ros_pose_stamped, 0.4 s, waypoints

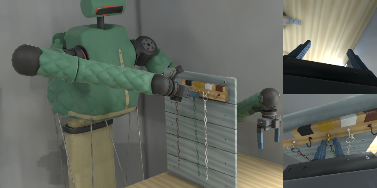R 659 41 1240, -1 93 -36, 100 1 0, 24. L 809 353 980, 0 0 -100, 0 100 0, 110. Camera 2021 -1321 1708, -76 61 -23, 63 77 -5
right_pose: {position: {x: 0.6585, y: 0.0406, z: 1.2401}, orientation: {x: -0.580, y: -0.585, z: -0.400, w: 0.401}}
right_gripper: {position: 0.0240}
left_pose: {position: {x: 0.8088, y: 0.3533, z: 0.9805}, orientation: {x: 0.000, y: -1.000, z: -0.001, w: 0.001}}
left_gripper: {position: 0.1100}

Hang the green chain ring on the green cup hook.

right_pose: {position: {x: 0.6595, y: 0.0386, z: 1.2476}, orientation: {x: -0.637, y: -0.639, z: -0.305, w: 0.305}}
right_gripper: {position: 0.0190}
left_pose: {position: {x: 0.8092, y: 0.3533, z: 0.9804}, orientation: {x: 0.000, y: -1.000, z: -0.001, w: 0.000}}
